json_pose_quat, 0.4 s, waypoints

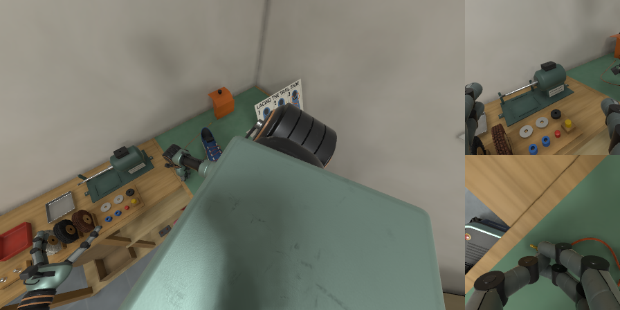R 494 -276 830, -1 0 -100, 42 -91 0, 0, tips 0 0 142, 12 3 145, -12 -1 144. L 589 134 1075, 62 -76 -19, -78 -59 -20, 126, tips 0 75 145, 12 -74 147, -12 -74 147. Base. Head -62 57. Camera 87 -61 1649, 25 -48 -84, -89 -46 0
{"right": {"position": [0.494, -0.276, 0.830], "rotation": [0.001, -0.977, -0.214, 0.006], "gripper": 0.000, "thumb": [0.000, 0.000, 0.142], "index": [0.012, 0.003, 0.145], "middle": [-0.012, -0.001, 0.144]}, "left": {"position": [0.589, 0.134, 1.075], "rotation": [0.212, 0.659, -0.403, 0.599], "gripper": 0.126, "thumb": [0.000, 0.075, 0.145], "index": [0.012, -0.074, 0.147], "middle": [-0.012, -0.074, 0.147]}, "base": [0.000, 0.000, 0.000], "head": [-1.089, 0.998]}

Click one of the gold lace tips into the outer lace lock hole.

{"right": {"position": [0.495, -0.282, 0.817], "rotation": [0.000, -0.977, -0.214, -0.001], "thumb": [0.000, 0.022, 0.126], "index": [0.012, -0.018, 0.133], "middle": [-0.012, -0.019, 0.133]}, "left": {"position": [0.588, 0.134, 1.075], "rotation": [0.212, 0.658, -0.403, 0.599]}, "head": [-1.087, 0.999]}
